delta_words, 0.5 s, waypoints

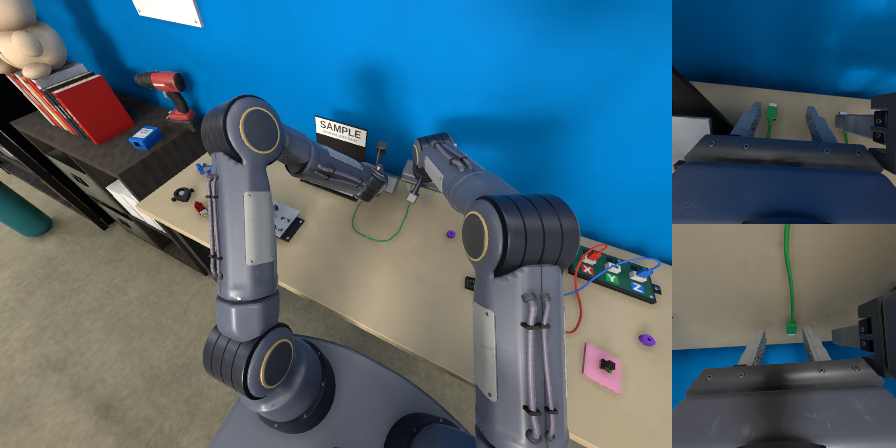R 253 546 557, 19 91 38, -90 0 44, 53. L 154 546 612, 36 58 73, 90 0 -45, 65. Base. Camera 1458, 0 79 62, 100 0 0

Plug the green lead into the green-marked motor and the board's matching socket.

R right 3 down 18 away 4 L right 2 down 18 away 4 B500500500
